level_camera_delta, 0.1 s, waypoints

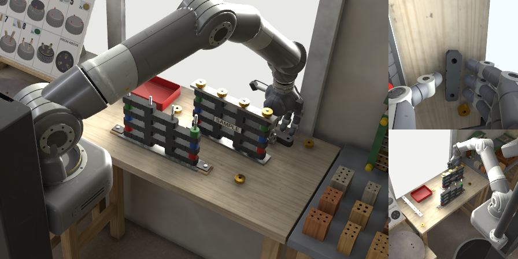R 313 1108 1358, 8 99 10, 60 -12 79, 39, tips 0 -32 176, 30 29 178, 0 29 178, -30 29 178. Base. Camera 1975, 4 63 77, 100 -6 0

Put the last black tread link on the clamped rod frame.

R500501500500499500494t500502500i500499500m500500501r500499500 B500500500
